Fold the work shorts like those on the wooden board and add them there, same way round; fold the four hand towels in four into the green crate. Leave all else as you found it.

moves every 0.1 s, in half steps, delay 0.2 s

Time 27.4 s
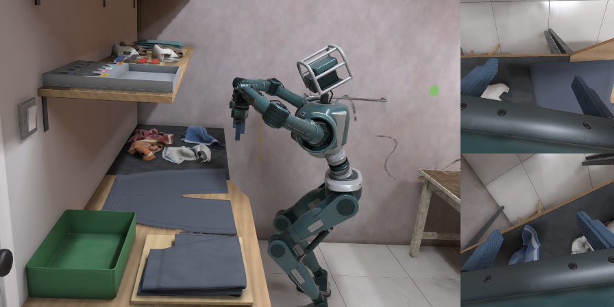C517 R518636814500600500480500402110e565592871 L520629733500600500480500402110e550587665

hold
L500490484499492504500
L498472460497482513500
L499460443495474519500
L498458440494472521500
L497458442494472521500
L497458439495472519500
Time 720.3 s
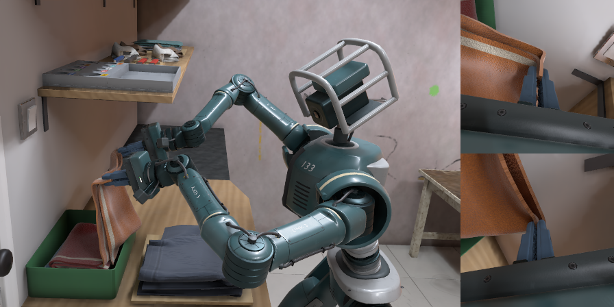C517 R426595551405531495469405498003e512556616 L428599508409528530470405498005e516602429

R438524498501500493500 L440524496502500491500e482492526
R440530496499500492500 L437528496502500491500
R440530496500500490500 L440530496500500490500
R444532497500500490500 L447534496500500490500
R451536497500500490500 L451536497500500490500
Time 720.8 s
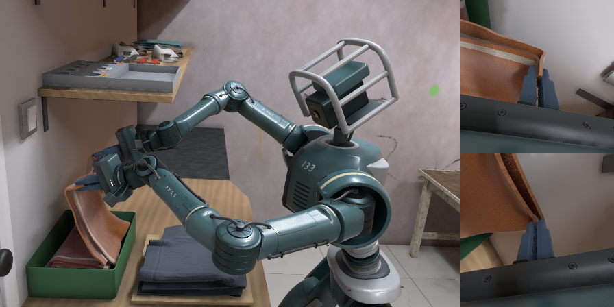C517 R409600550407537496463407499003e506561609 L411604507411534530463407498005e511600437

R454538497501500488500 L454540497501500488500
R457536497501500488500 L457536497501500488500
R474522497 L472522496
R492508501
hold
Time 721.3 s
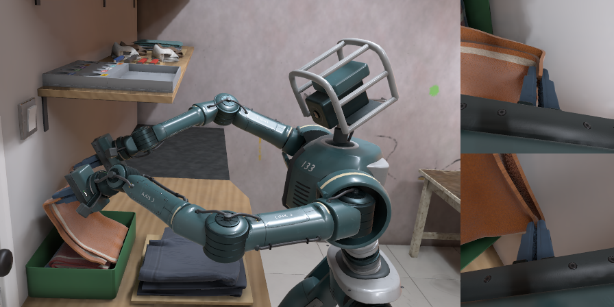C517 R395609549411546496454411498003e500571599 L397614506415543531454411498005e506601447

hold
L500502500
hold
hold
R508530499502500491500 L507530501500500490500
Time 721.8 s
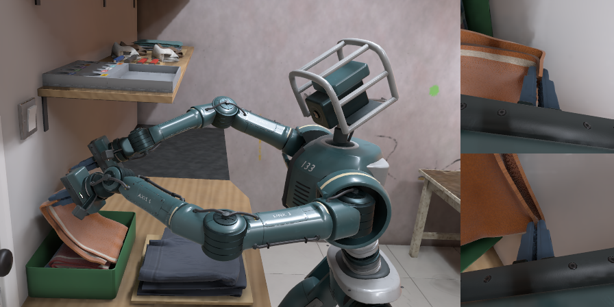C517 R394611549412547496453412498003e500572598 L396615506415543531454411498005e505601448

R517558501501500483500 L517558501501500483500
R527560501500500480500 L522556502500500480500
R536544503502500481500 L526540500500500480500
R540536504502500481500e503494512 L529532502500500480500
R538536504500500480500e504492511 L529532502500500480500
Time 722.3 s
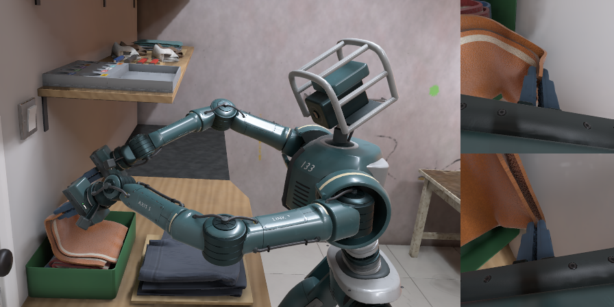C517 R398621549417556496444417497003e499574599 L400625507421553531444417497005e506603448

R539538502500500477500 L530532503500498477500
R540536501501500473500 L533530503498498473500
R539534502502500471500 L534528502499498472500
R538534504502500471500 L533526500499496472500
R534530502501500473500 L529526502497496472500
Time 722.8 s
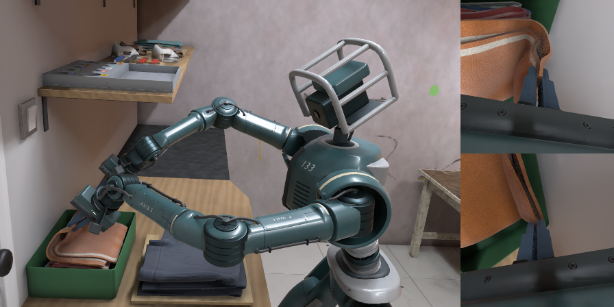C517 R409631550431572497428431497003e500573602 L408633507433568530428431497005e506604447

R532526502503500474500 L526522503495498473500
R529524502503500474500 L524520501497498475500
R527522501501500476500 L521516499498498476500e492486517
R517514501501500486500 L514510501500498484500e493488512
R504504501499500494500
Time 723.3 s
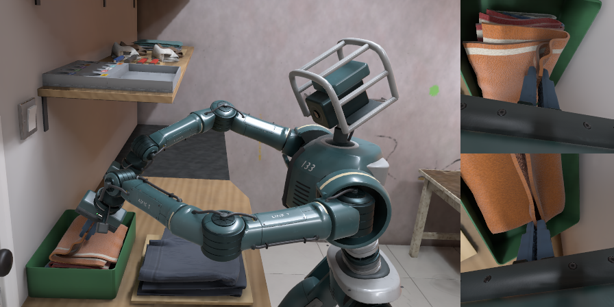C517 R418638550451587498413451496003e499576602 L416640507451583526413451496005e505602450

hold
hold
hold
R487490500500500510500 L488490499500502510500
R476478499500500520500 L478480498502502520500
R473470499499500524500 L476476499503502525500
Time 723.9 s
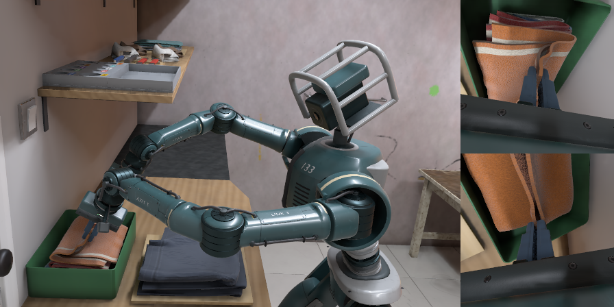C517 R419639550455589497411455496003e499578602 L417640507455585526411454496005e504601451

R471470498497500526500 L476476499503502525500
R467464497499500527500 L473470499502504527500
R464460497499500527500 L468464498502504527500
R461458498498500529500 L468464498502504530500
R460456499498500529500 L467464500502502530500
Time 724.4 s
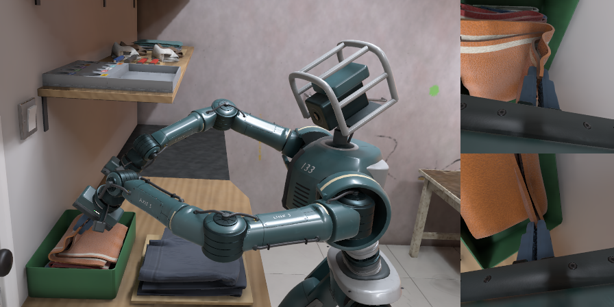C517 R412632550436577497423436496003e500575602 L410634507438573529423436496005e505602448

R461456498499500524500 L470464499502502524500
R464456497498500522500 L471462498500500520500
R464458497498500519500 L474462497498500519500
R466458498499500517500 L476462499498500519500
R473464499500500516500 L478466498499500517500
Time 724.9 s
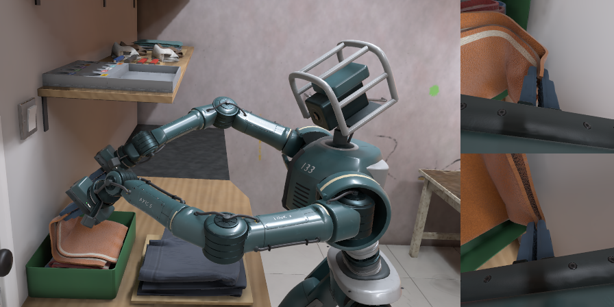C517 R401620550420560496440420497003e500573601 L402624507424557531440420497005e506602447

R481470498500500513500 L483470499500500513500
R484472498499500512500 L486470499500500510500
R486472499500500510500 L486472499500500510500e496486505
R492482501 L490484500499500507500
R497498500 L497498500
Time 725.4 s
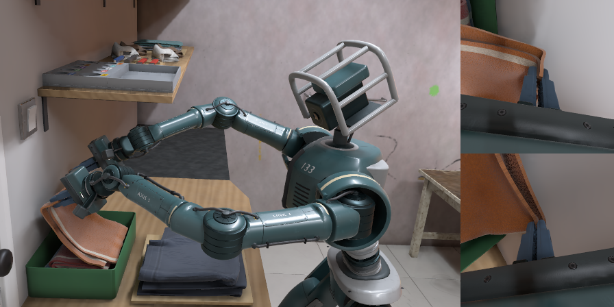C517 R395610549413549496451413498003e500572598 L397615506417546531451413498005e505600449

R503518500500500497500 L504518501500500497500
R507536501499500494500 L508536499501500493500
R510544500499500492500 L508544499501500493500
R512544501500500490500e498506499 L510544500502500491500
R522540502501500488500 L519538502500500487500
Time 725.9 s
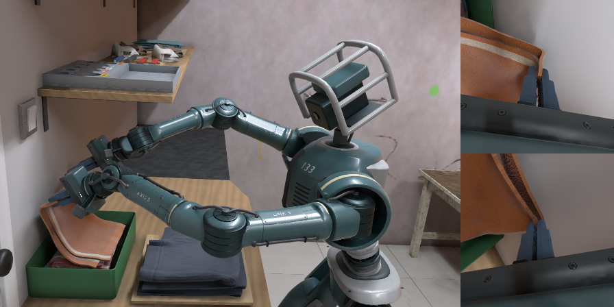C517 R394612549413549496451413498003e500573598 L396616506417546531451413498005e505600449

R534538502502500484500 L527534501501500483500
R540538504502500481500 L530534501502500481500
R540538501500500480500 L529534502500500480500
R540538501500500477500 L532532502498498476500
R542538502501500473500 L534530502498496473500
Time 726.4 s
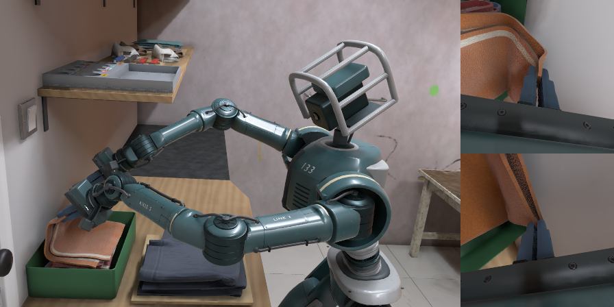C517 R401623550420560496440420497003e500574600 L402627507423556531440420497005e506603447

R543536503502500471500 L534530502499496472500
R542536502502500471500 L536530503499498472500
R536532503501500473500 L532526502497498472500
R530526503503500474500 L526520503497498472500
R529524502503500474500 L523520503498498473500
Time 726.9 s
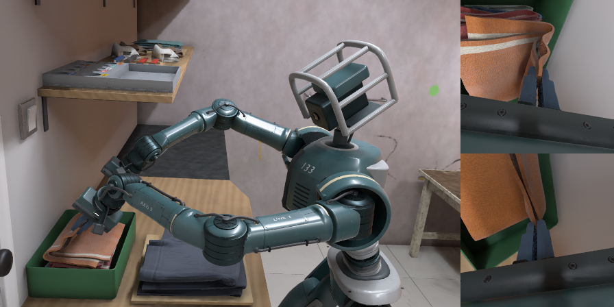C517 R412633550437577497423437496003e500575603 L411636507438573529423436496005e506603447

R527522501501500476500 L523518500498498476500
R516514500500500484500 L514512501500498484500
R504504501
R502500501501500498500 L500500500498500499500
hold
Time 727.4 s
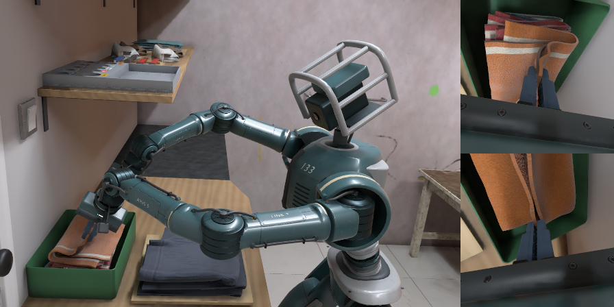C517 R419639550454589497411454496003e499578602 L417640507455585526411454496005e504602451

R500500500
hold
R503504500500500497500 L501502498500500497500
R511510499502500491500 L506508499497498490500e496492512
R517516498500500487500 L508514499495498486500e494490518
R517516498501502486500 L510514497494498485500
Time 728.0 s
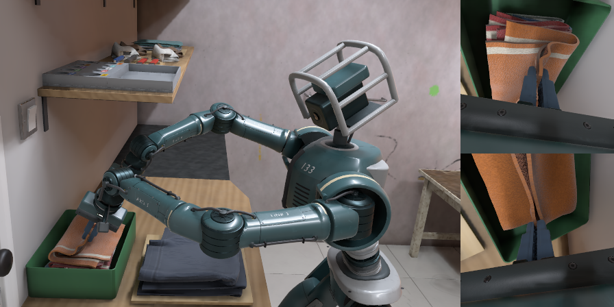C517 R420640550455589498411455496003e499578602 L417640507455586525411455496005e504602452

R517516498501502486500 L510514497494496485500
R519516495501500486500 L508514499495496486500
R517514498500500487500 L507512498497498488500
L506506499
hold
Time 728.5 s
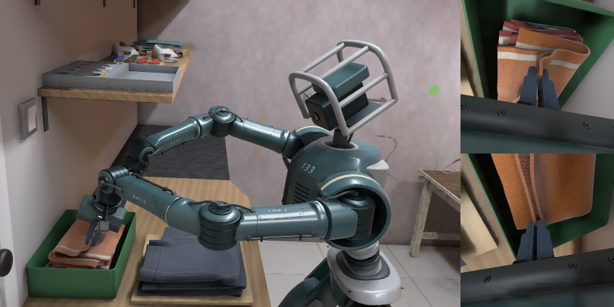C517 R425644550467594498406467496003e498580600 L419644507466592520406466495005e502600457

R500500500
hold
R500500500500500500510 L500500500500500500510
R500500500500500500507 L500500500500500500505
R500500500500500500510 L500500500500500500506
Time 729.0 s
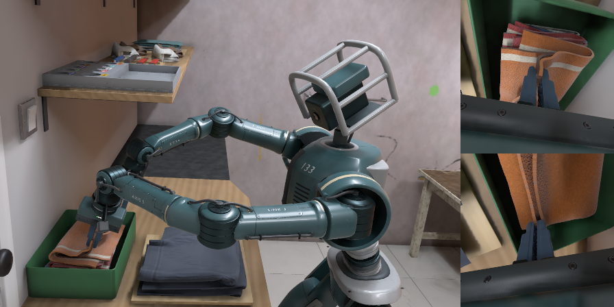C517 R426645549469595498405469496004e498581600 L420645507469593520405469495008e502600458

hold
L500500500
hold
hold
R504492501500500497500 L508492499498500496500
R512484501501500493500 L517484501499500492500
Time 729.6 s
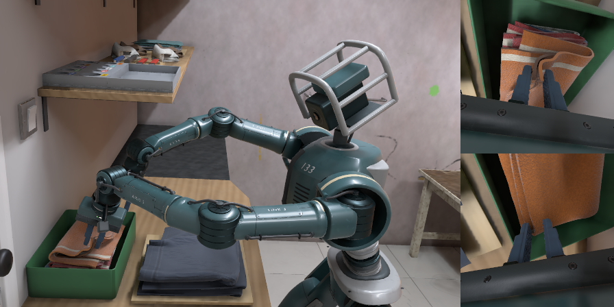C517 R426645549469595498405469496019e498581600 L420645507468593520405469496019e502600458

R514478501502500491500 L522478502499500492500
R514478501502500491500 L522478502499498492500
R510470500501500493500 L519470502498498493500
R504462501500500497503 L517462501499500494503
R503458500500500497500 L517458501
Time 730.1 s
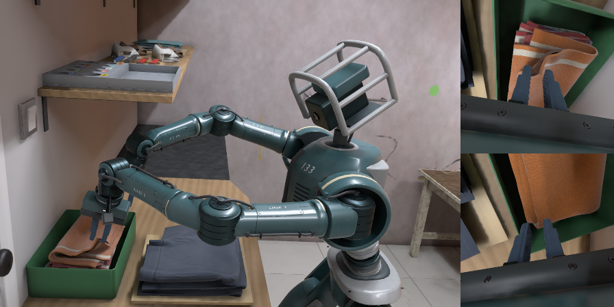C517 R429640550476597499403476495019e498579599 L425640507475595518403475495019e502598458

R502458501500500497512 L516458500501500498511
R497456500500500500500 L516454502504502501500
R493454499500500503500 L516452502510502503500
R494466498 L513468500
hold
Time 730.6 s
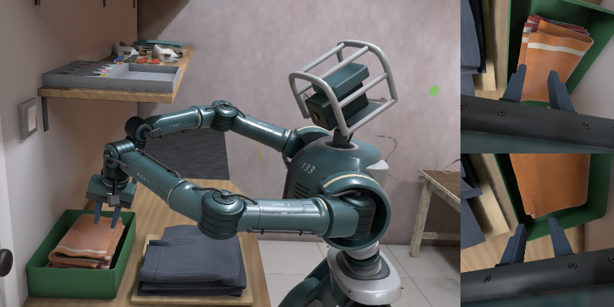C517 R429628550477597499403477496034e499575599 L429628507476595521403476496033e503593455

L499500502500502500500
hold
hold
R530498503500500503505 L525488487500500500508e511490470
R561496507501500506511 L551476474500500500515e523486442
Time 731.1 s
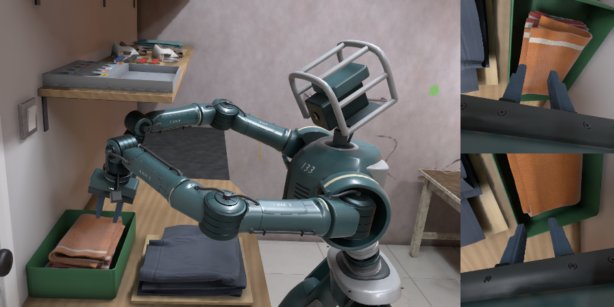C517 R428625550476597499403476496034e500574598 L430625507475594523403476496033e504592453

R575492508499500507500 L562466467
R576496506498500506505e529466553 L560468468501500498512
R573498507499500504500 L559472467
R573494507499500504509 L560468466500500500511
R573488507501500506500 L562458460500500500500e539480447
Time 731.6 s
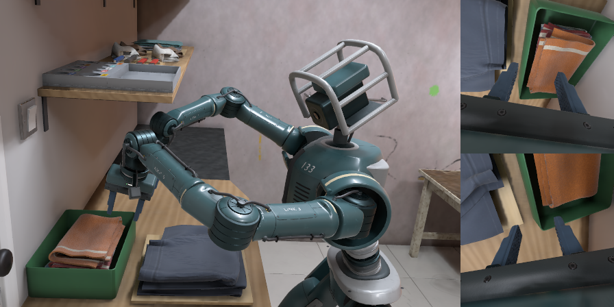C517 R445625551471596498404471496050e505566610 L444619500475594523403476496055e510590440

R576484506501500506510 L564450454501500498513e542476449
R576482504499500504500 L564448451e541482454
R576482504499500504510 L564448451498500499513
R576480504499500504500 L562446450
R575478505500500503511 L561448451501500498509
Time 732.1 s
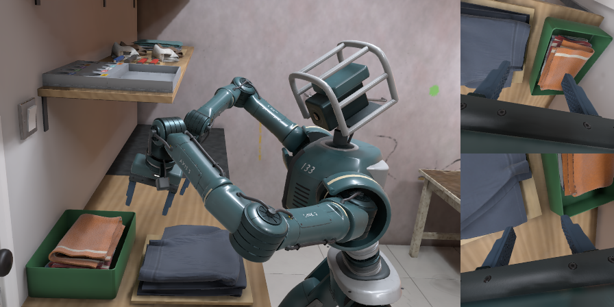C517 R465621552465594498406465496073e513559621 L461606488475594523403475495082e520586426

R568470510502500504500e535472520 L553456458
R562460515502500504513e540472524 L544464466500500497507
R559454518499500504500e542478528 L539468472
R559454518500500503513e541482529 L538468474500500500508
R559454518500500503500e540482526 L539470472
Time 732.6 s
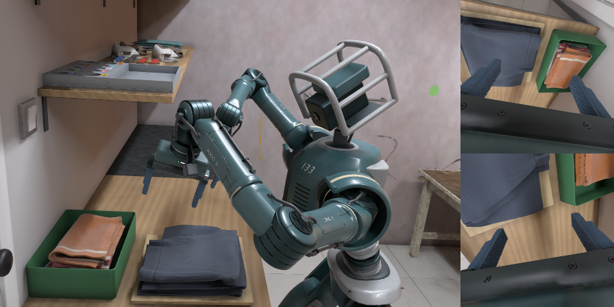C517 R484613555460592498408460496099e523552627 L475594476475594523403476495102e531583417

R553458516500500503500e540484524 L537472473
R533474510e525492514 L524482483
R510492503
hold
hold
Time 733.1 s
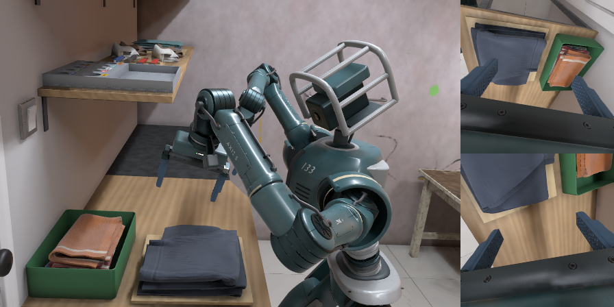C517 R497603559458591498410458496110e533548634 L484588471475594523403475495110e537582413

hold
hold
hold
hold
hold
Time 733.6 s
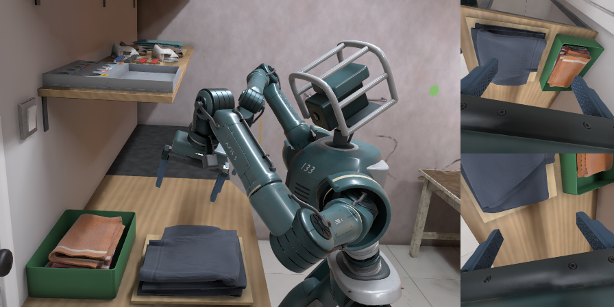C517 R497603559458591498409458495110e533548634 L484588471475594523403476495110e537582413

hold
hold
hold
hold
hold
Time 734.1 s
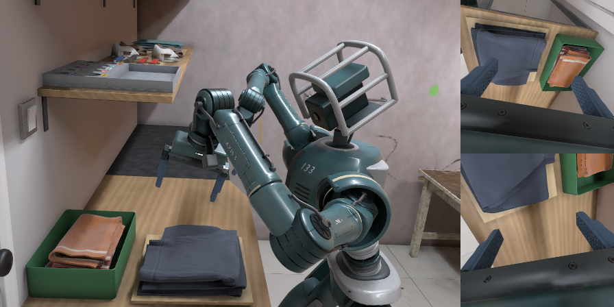C517 R497603559458591498409458495110e533548634 L484588471475594523403476495110e537582413

done
